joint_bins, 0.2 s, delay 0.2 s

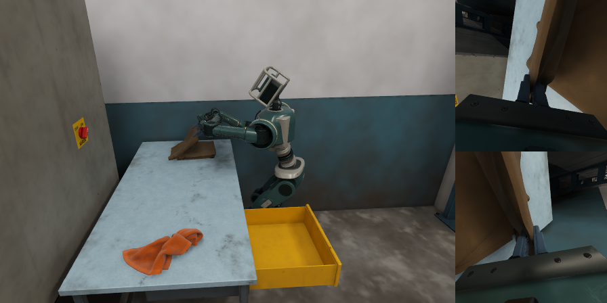R joints 54 18 -31 82 -139 68 -89, 679 -102 956, 69 41 -60, 52 30 80, 11. L joints 91 8 -95 85 41 -100 15, 590 45 955, 70 39 -60, -52 -31 -80, 7. Torso joints 325. Base. Camera -371 1716 1686, 36 -84 -41, -92 -39 -1

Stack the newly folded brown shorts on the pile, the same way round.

128 128 128 128 128 128 128 17 128 128 128 128 128 128 128 15 128 128 128 128
